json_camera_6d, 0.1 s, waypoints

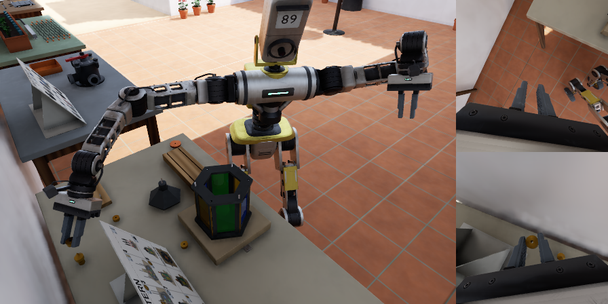R -416 234 792, -19 98 -3, -95 -18 25, 23. L 550 -116 923, 6 96 26, -78 -12 61, 20. Base. Camera 873, -1 -79 -62
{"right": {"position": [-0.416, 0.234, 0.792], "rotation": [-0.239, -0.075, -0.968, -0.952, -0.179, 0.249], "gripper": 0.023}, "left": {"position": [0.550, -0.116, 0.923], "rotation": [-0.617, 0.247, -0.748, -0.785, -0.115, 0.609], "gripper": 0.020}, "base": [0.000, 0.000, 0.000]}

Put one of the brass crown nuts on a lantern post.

{"right": {"position": [-0.374, 0.170, 0.752], "rotation": [-0.089, -0.060, -0.994, -0.994, -0.056, 0.093], "gripper": 0.013}, "left": {"position": [0.549, -0.117, 0.923], "rotation": [-0.617, 0.246, -0.748, -0.785, -0.115, 0.609], "gripper": 0.020}, "base": [0.000, 0.000, 0.000]}
